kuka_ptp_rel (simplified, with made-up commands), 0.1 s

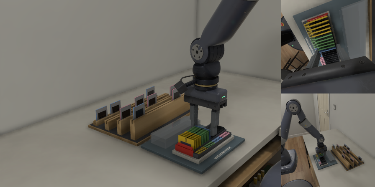R joints 0 39 106 1 35 -99, 432 1 62, 0 1 -100, 99 14 0, 53. Torso joints 540. Base. Camera -107 641 458, 75 -58 -33, -62 -78 -3

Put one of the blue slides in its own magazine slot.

GRIP(64.3)
